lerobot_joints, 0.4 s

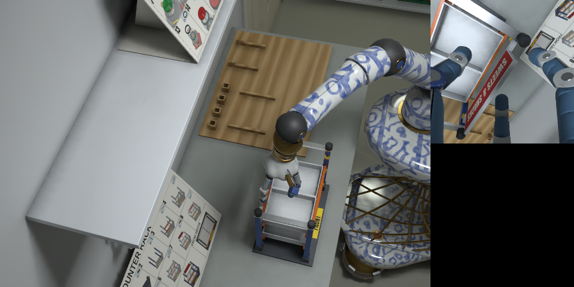R joints -40 39 19 58 -13 74 55, 447 466 361, 12 14 -98, 99 2 12, 72, tips 0 -46 154, 37 21 154, -38 21 154. Torso joints 580. Base. Camera 306 1159 1684, 21 -50 -84, -96 -28 -8
{"j1.pos": -40.5, "j2.pos": 38.5, "j3.pos": 19.0, "j4.pos": 58.4, "j5.pos": -12.9, "j6.pos": 74.3, "j7.pos": 55.4, "grip.pos": 51, "thumb_x.pos": 0.0, "thumb_y.pos": -46.4, "thumb_z.pos": 153.9, "index_x.pos": 36.6, "index_y.pos": 20.6, "index_z.pos": 154.4, "middle_x.pos": -38.1, "middle_y.pos": 21.2, "middle_z.pos": 154.4, "t1.pos": 580.1, "forward.pos": 0.0, "left.pos": 0.0, "turn_left.pos": 0.0}

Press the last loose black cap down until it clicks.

{"j1.pos": -36.0, "j2.pos": 21.4, "j3.pos": 20.6, "j4.pos": 81.5, "j5.pos": -8.6, "j6.pos": 68.3, "j7.pos": 55.7, "grip.pos": 100, "thumb_x.pos": 0.0, "thumb_y.pos": -82.9, "thumb_z.pos": 146.8, "index_x.pos": 71.2, "index_y.pos": 41.4, "index_z.pos": 147.2, "middle_x.pos": -71.4, "middle_y.pos": 41.1, "middle_z.pos": 146.6, "t1.pos": 580.1, "forward.pos": 0.0, "left.pos": 0.0, "turn_left.pos": 0.0}
